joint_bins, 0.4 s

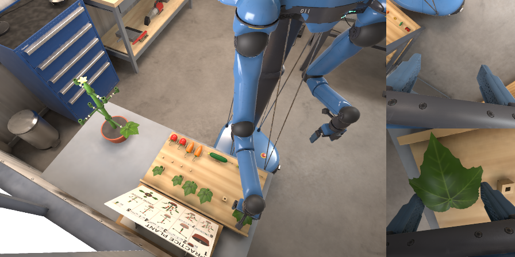R joints 2 23 66 1 -91 -150, 569 -232 68, -2 2 -100, -53 -85 0, 94. L joints 0 -24 136 0 -112 0, 275 216 164, 0 0 -100, 0 100 0, 94. Torso joints 765. Base. Camera 703 -471 1158, -49 3 -87, 10 100 -2

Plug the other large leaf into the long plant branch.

128 128 127 128 128 128 207 128 128 128 128 128 128 255 128 128 128 128
